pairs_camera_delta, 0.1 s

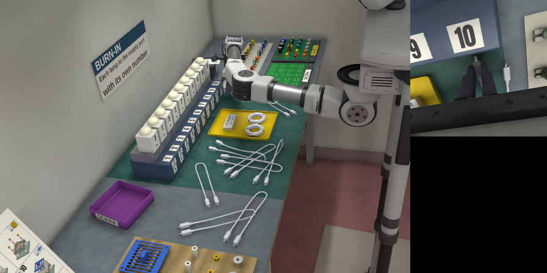R 102 -197 1864, -6 79 61, 32 -56 76, 11. Base. Camera 926, -13 -82 -56

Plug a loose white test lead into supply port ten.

position x=-4 y=-1 z=+2 rotation rx=+0.1 ry=-0.1 rz=+0.2 grip=-11
